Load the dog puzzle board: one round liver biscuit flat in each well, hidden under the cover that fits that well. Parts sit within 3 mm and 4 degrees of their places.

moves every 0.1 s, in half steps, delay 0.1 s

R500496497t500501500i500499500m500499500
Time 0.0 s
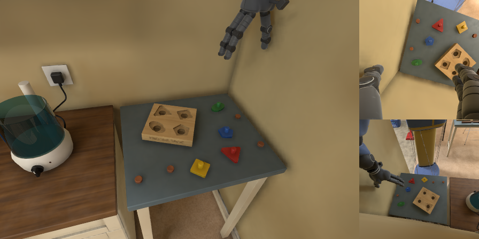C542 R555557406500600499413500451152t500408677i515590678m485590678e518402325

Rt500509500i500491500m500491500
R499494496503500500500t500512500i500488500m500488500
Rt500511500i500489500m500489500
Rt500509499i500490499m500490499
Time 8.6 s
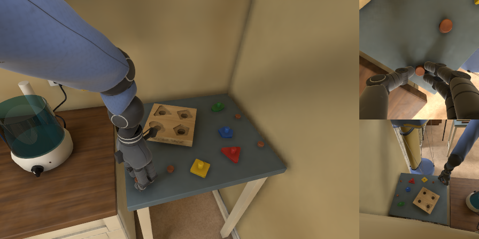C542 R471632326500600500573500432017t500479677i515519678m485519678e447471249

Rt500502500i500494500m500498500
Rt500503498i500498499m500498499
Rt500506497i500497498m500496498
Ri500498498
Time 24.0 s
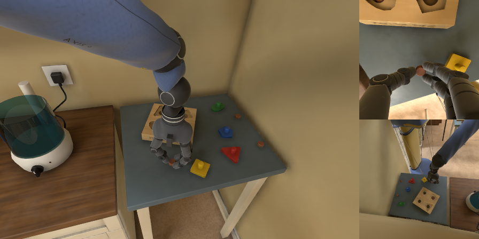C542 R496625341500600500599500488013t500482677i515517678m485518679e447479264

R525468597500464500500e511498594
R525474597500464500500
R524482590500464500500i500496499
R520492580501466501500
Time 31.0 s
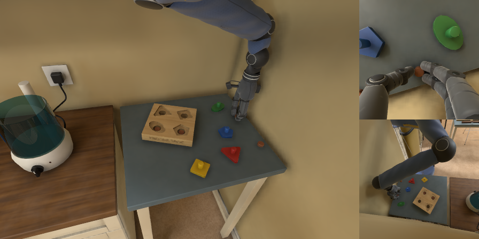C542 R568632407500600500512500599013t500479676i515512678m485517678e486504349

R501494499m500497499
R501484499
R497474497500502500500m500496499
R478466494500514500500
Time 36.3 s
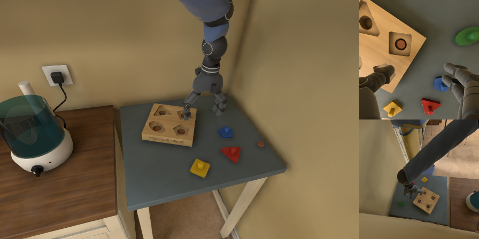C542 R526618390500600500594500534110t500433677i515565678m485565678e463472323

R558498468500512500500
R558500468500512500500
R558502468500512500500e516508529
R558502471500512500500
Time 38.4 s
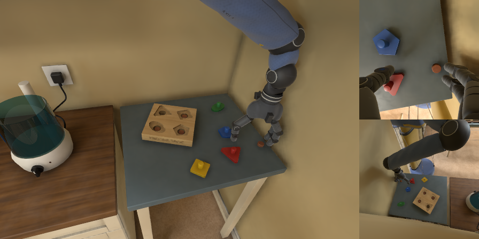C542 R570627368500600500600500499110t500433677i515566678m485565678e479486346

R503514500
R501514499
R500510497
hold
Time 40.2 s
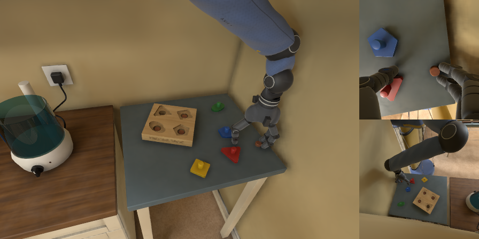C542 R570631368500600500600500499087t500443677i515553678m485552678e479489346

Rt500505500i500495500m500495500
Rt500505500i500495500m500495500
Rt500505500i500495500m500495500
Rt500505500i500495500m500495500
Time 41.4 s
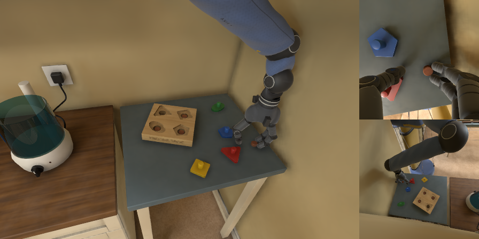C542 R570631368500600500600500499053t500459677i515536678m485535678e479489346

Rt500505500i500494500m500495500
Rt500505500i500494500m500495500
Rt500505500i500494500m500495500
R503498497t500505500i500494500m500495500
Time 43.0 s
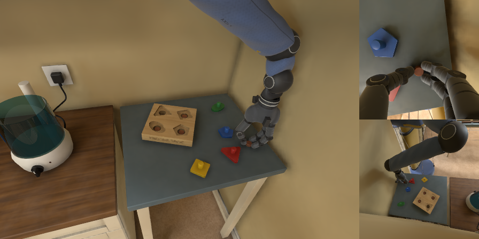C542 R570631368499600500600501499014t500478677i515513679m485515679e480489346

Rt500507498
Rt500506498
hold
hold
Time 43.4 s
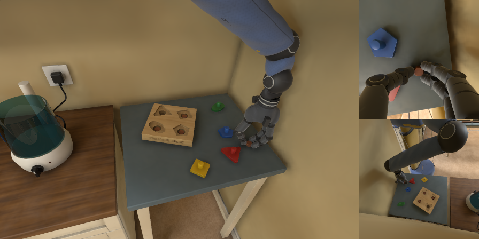C542 R570631368500600500600500499013t500478677i515513678m485515678e480488347

R503498497
R503494497
R503484497
R499472499500498500500
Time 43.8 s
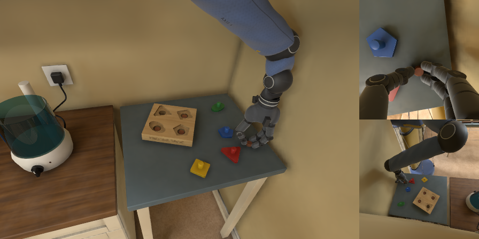C542 R570631368500600500600500499013t500478676i515513678m485515678e480488347

R483462505500492500500
R463456513500484500500
R438454525500480500500
R420460531500480500500
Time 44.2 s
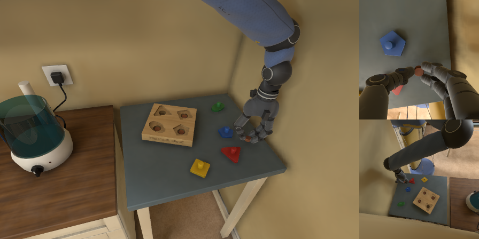C542 R565623370500600500600500507013t500479676i515513678m485515678e474480340

R410468535500480500500
R409474538501480501500
R408476539501480501500
R408480539500480500500e473476454
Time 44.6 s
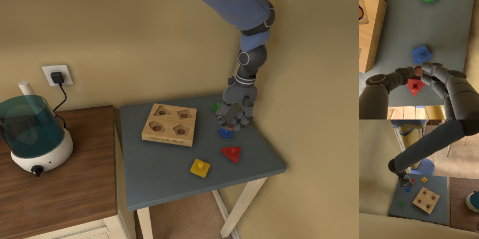C542 R548618377500600500598500520013t500479676i515513678m485515678e468474331

R405482536500478500500e476478460
R405484536501480501500e480484464
R405486536501480501500e484488468
R408494536501480501500e488498476
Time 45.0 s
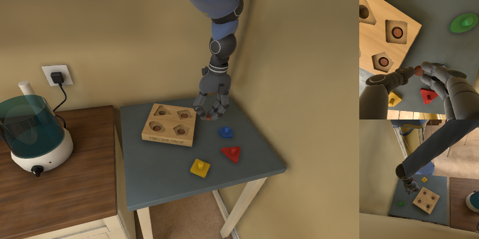C542 R527614385500600499594500534013t500479676i515513678m485515678e462468321

R407494538501480501500
R402492539501480501500
R405502536501480501500
R408504536501480501500
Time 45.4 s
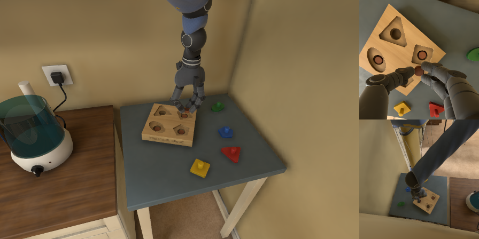C542 R506613394500600499588500548013t500479676i515513678m485515678e459468315

R414512534501480501500e501516504
R428518529501480501500
R451524518501482501500
R473526509501484501500
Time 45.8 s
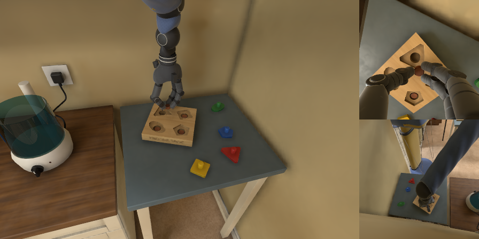C542 R488617401501600499580500560013t500479676i515513678m485515678e459470314

R490516504
hold
R503496497
hold
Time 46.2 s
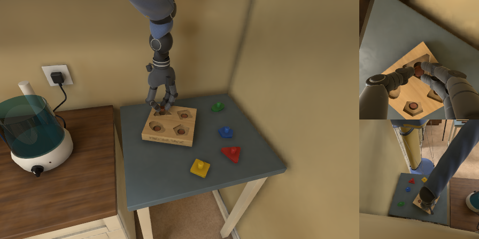C542 R484621403500600500575500566013t500479676i515513678m485515678e459474314

R501498499
R501504499
R501508499
R501510499
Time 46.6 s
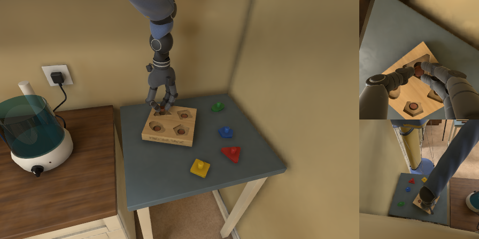C542 R484622402500600500575500566013t500479676i515513678m485515678e459476314

R503508497
R503506497
R502502496
hold
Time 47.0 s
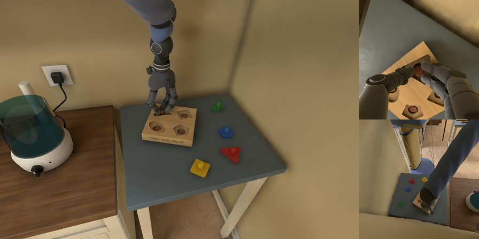C542 R484624403500600500575500566013t500479676i515513678m485515678e459477314

hold
R501496499
hold
Rt500498500i500502500m500502500
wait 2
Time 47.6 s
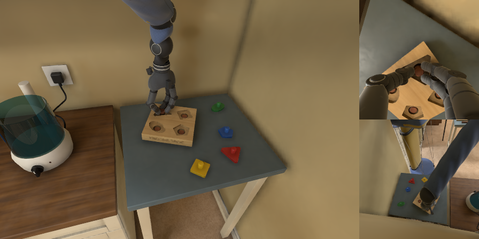C542 R484624403500600500575500566015t500478677i515514678m485516678e459477314

Rt500498500i500502500m500502500
Rt500497500i500502500m500502500
Rt500497500i500502500m500503500
Rt500497500i500502500
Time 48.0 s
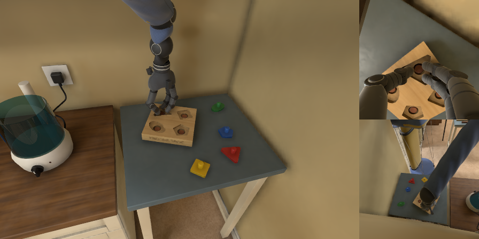C542 R484624403500600500575500566019t500476677i515516678m485518678e459477314

Ri500502500m500502500
Rt500498500
Rt500499500
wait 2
R503484497t500499500i500509500m500508500
R507472499500502500500
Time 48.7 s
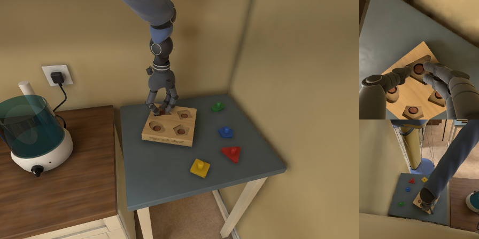C542 R484624402500600500575500566025t500472677i515518678m485520678e459477314

R528464507500512500500i500508500
R555466515500526500500
R583474524500532500500e526482555
R598482529500534500500e538490571
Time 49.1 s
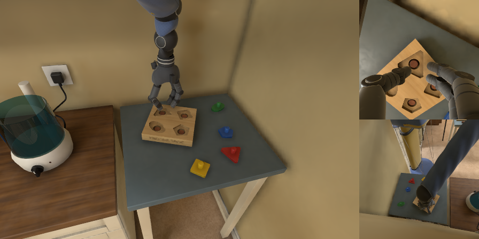C542 R489618404500600500581500558033t500471677i515527678m485527678e460473316

R605488531500534500500e543494575
R608492531500534500500
R608494531500534500500
R605496531500534500500
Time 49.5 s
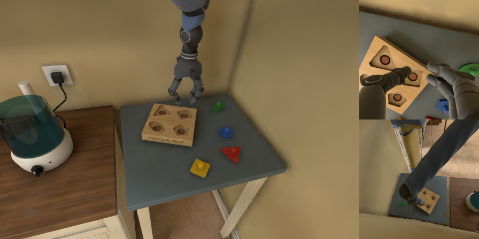C542 R511616411500600500593500536034t500471677i515527678m485528678e467469330

R605500531500532500500
R605504531500532500500
R599510528500534500500e560514573
R585514524500532500500e554512564
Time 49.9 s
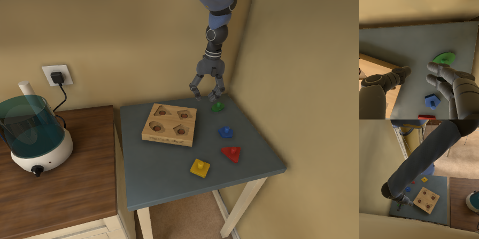C542 R533617419499600500599501512034t500471677i515527678m485528678e478471345

R562518516501528499500
R539520510501524499500
R518512502500514500500
hold
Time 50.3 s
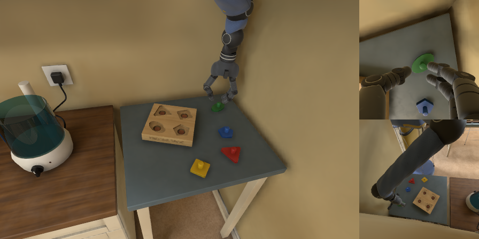C542 R547622423500600500599500489034t500471677i515527678m485528678e487473356

hold
R501506499501500499500t500504500i500496500m500497500
R503518500t500505500i500495500m500496500
R503524500t500505500i500495500
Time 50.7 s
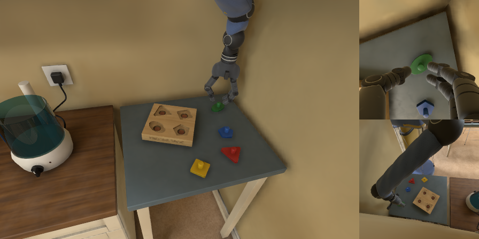C542 R547622423500600500599500489033t500472677i515527678m485527678e487473356

R503522500t500505500i500495500m500496500
R503516500t500505500i500495500m500496500
R501508499t500505500i500495500m500496500
R500502497t500505500i500495500m500496500
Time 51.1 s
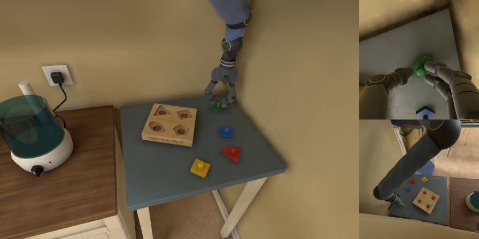C542 R547628424500600500599500489021t500478677i515521678m485522678e488477357

Rt500505500i500495500m500496500
Rt500505500i500495500m500496500
Rt500505500i500495500m500496500
Rt500505500i500495500m500496500
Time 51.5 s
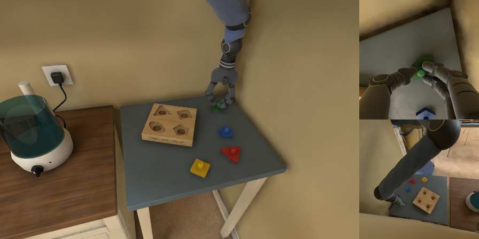C542 R547628424500600500599500489009t500484677i515515678m485518678e488477357

Rt500501499i500499499m500501500
Rt500505498i500496498m500497499
Rt500509496i500493497m500494498
Rt500512495i500491497m500491497
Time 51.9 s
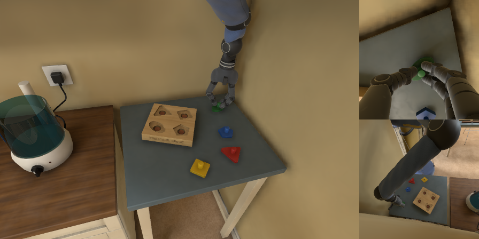C542 R547628424500600500599500489007t500486677i515514678m485517678e488477357

Ri500491496
R502494496i500491497m500491497
R502484496
R500470497500502500500
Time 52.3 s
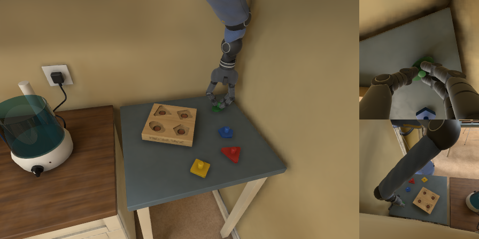C542 R547628423500600500599500489004t500488676i515512678m485516678e488477357

R490460490500516500500
R478458482500530500500e493454493
R461462470500536500500
R446466463500536500500
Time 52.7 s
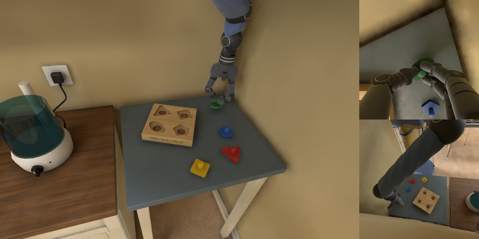C542 R545621422500600500597500478004t500488676i515512678m485516678e486470355

R438472457500536500500
R437478455500538500500
R437482455500538500500
R437484455499536501500
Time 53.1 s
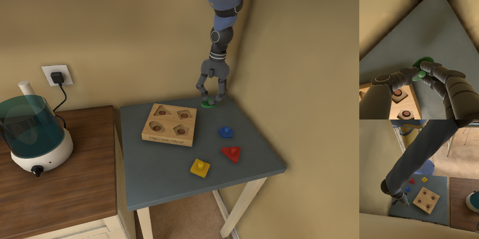C542 R532616413500600501588500452004t500488676i515512678m485516678e480459346

R437486455497536500500
R437488455499536499500e483466467
R435490454500536500500
R437490455500536500500
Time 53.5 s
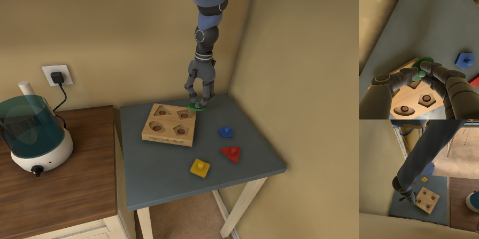C542 R516614403500600500569500428004t500488676i515512678m485516678e474448336

R434492455500536500500
R435494454500538500500
R435496454500538500500
R437498455500536500500
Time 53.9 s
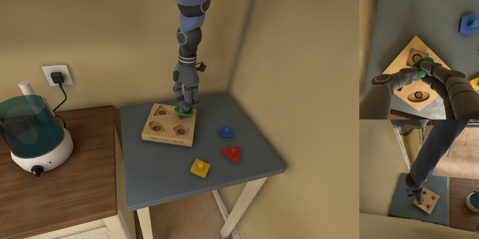C542 R504613395500600500550500413004t500488676i515512678m485516678e471443329

R437500455500536500500e491482478
R437502455500536500500
R439506458500536500500e487500477
R448510464500536500500e472528461
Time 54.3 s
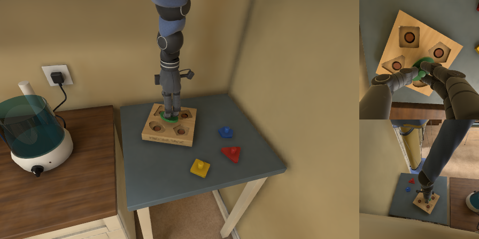C542 R490613386500600500524500403004t500488676i515512678m485516678e468438322

R463512475500532500500e466548458
R478514482500526503500e471550466
R492510491500516503500e486536488
Re497518503
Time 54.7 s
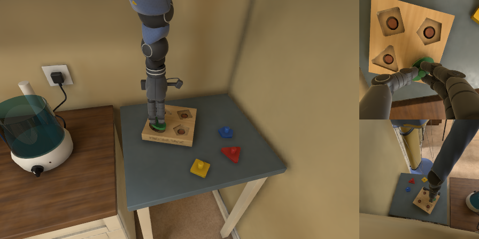C542 R481617380500600500501500400004t500488676i515512678m485516678e462444313

hold
hold
R501500499
R501504499
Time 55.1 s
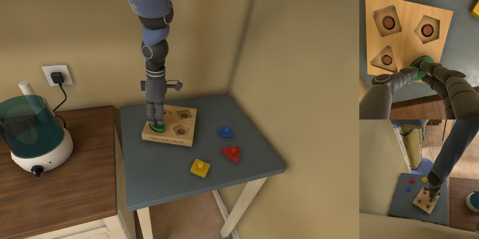C542 R481617380500600500498500400004t500488676i515512678m485516678e461445312

R501508499e494524500
R501506499e489532491
R501508499e488538490
R503510500e489536491
